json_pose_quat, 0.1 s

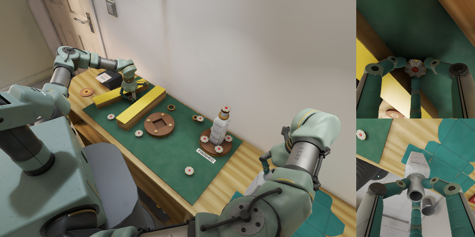R 602 -283 318, 0 0 -100, 30 -95 0, 23, tips 0 -19 146, 16 11 146, -17 11 146. L 422 568 33, -2 14 -99, 11 -98 -14, 39, tips 0 27 147, 24 -14 147, -25 -14 147. Base. Camera 179 -366 898, 36 55 -75, 86 -50 4
{"right": {"position": [0.602, -0.283, 0.318], "rotation": [0.002, -0.988, -0.152, 0.001], "gripper": 0.023, "thumb": [0.000, -0.019, 0.146], "index": [0.016, 0.011, 0.146], "middle": [-0.017, 0.011, 0.146]}, "left": {"position": [0.422, 0.568, 0.033], "rotation": [0.071, -0.996, -0.053, 0.005], "gripper": 0.039, "thumb": [0.000, 0.027, 0.147], "index": [0.024, -0.014, 0.147], "middle": [-0.025, -0.014, 0.147]}, "base": [0.000, 0.000, 0.000]}

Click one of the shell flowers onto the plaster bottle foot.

{"right": {"position": [0.602, -0.283, 0.319], "gripper": 0.008, "thumb": [0.002, 0.001, 0.136], "index": [-0.009, -0.004, 0.130], "middle": [0.008, -0.002, 0.131]}, "left": {"position": [0.422, 0.569, 0.033], "gripper": 0.023, "thumb": [0.000, 0.022, 0.145], "index": [0.015, -0.009, 0.144], "middle": [-0.017, -0.010, 0.144]}}
